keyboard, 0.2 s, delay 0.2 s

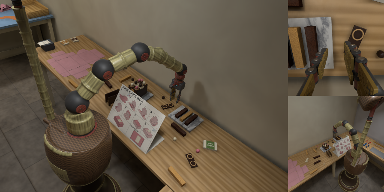R 315 1091 1249, 0 100 -1, -69 1 72, 35. Base. Camera 1222, 4 65 76, 100 -7 0

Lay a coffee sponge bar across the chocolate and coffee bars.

> a35 r12 w30 q1 z3
